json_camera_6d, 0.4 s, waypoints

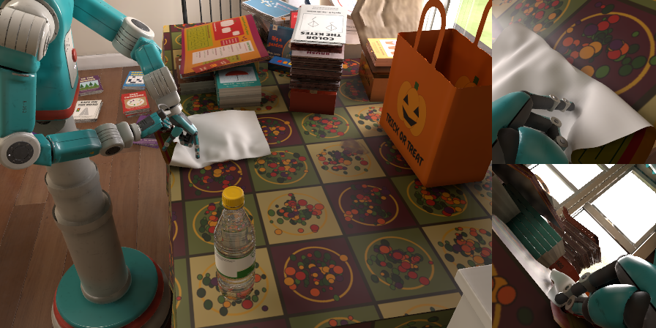R -192 -92 1144, 63 23 74, 56 -80 -23, 0, tips 6 34 81, 13 33 83, 4 30 44, -6 27 39, -14 27 36. L -148 -28 1041, -26 93 28, -95 -18 -26, 45, tips 8 8 81, 13 -69 82, 4 -23 48, -6 -23 42, -13 -23 39. Camera 1432, -1 -78 -63
{"right": {"position": [-0.192, -0.092, 1.144], "rotation": [-0.540, -0.559, 0.629, 0.561, -0.796, -0.225], "gripper": 0.000, "thumb": [0.006, 0.034, 0.081], "index": [0.013, 0.033, 0.083], "middle": [0.004, 0.030, 0.044], "ring": [-0.006, 0.027, 0.039], "little": [-0.014, 0.027, 0.036]}, "left": {"position": [-0.148, -0.028, 1.041], "rotation": [0.191, 0.332, -0.924, -0.947, -0.184, -0.262], "gripper": 0.045, "thumb": [0.008, 0.008, 0.081], "index": [0.013, -0.069, 0.082], "middle": [0.004, -0.023, 0.048], "ring": [-0.006, -0.023, 0.042], "little": [-0.013, -0.023, 0.039]}}

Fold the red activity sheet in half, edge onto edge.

{"right": {"position": [-0.192, -0.091, 1.145], "rotation": [-0.540, -0.559, 0.629, 0.564, -0.795, -0.222], "gripper": 0.000, "thumb": [0.011, 0.040, 0.079], "index": [0.013, 0.025, 0.079], "middle": [0.004, 0.029, 0.044], "ring": [-0.006, 0.027, 0.039], "little": [-0.014, 0.026, 0.036]}, "left": {"position": [-0.141, -0.012, 1.024], "rotation": [0.155, 0.269, -0.950, -0.953, -0.211, -0.216], "gripper": 0.045, "thumb": [0.009, 0.008, 0.080], "index": [0.014, -0.069, 0.082], "middle": [0.004, -0.023, 0.048], "ring": [-0.007, -0.022, 0.042], "little": [-0.013, -0.023, 0.039]}}
